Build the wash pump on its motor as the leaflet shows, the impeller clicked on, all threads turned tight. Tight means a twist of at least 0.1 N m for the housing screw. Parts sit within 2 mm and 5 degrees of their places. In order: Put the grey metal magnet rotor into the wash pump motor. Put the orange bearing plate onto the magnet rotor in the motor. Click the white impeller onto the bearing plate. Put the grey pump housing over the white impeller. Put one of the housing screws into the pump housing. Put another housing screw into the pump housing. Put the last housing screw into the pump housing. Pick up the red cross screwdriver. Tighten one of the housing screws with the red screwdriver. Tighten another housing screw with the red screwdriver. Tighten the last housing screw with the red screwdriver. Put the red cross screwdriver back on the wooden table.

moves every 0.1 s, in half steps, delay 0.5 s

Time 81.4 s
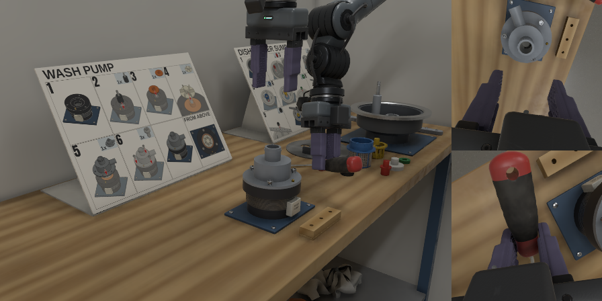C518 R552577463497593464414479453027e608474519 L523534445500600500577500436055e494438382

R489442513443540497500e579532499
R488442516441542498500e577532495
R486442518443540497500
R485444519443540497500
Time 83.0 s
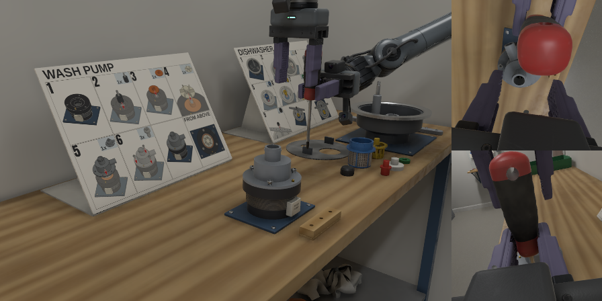C518 R542540468436506423423500564027e658497521 L536534460500600500577500436055e503439397

hold
hold
L500500500500500500460
L500500500500500500460
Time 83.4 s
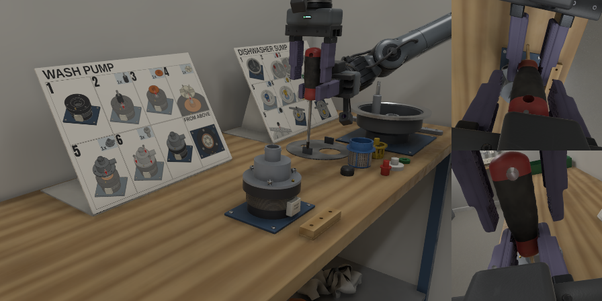C518 R543540468436506423423500564027e658497521 L543534469500600499577500436055e511441407

L500500500500500500460
L500500500500500500460
L500500500500500500465
hold
hold
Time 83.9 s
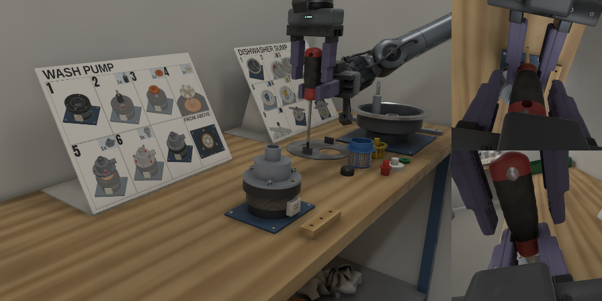C518 R542540468436506423423500564027e658497521 L544534470500600500577500436055e512441407

hold
hold
hold
R500500500500500500519
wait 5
R510500512
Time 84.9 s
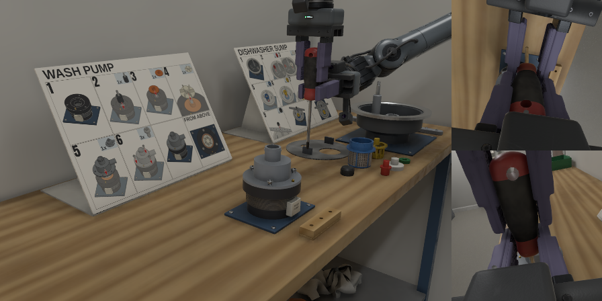C518 R542540468436506423423500564027e658497521 L544534470500600499577500436033e512441407

R526502532
R545502556
R560500572
R559500570 L496498493500486500500
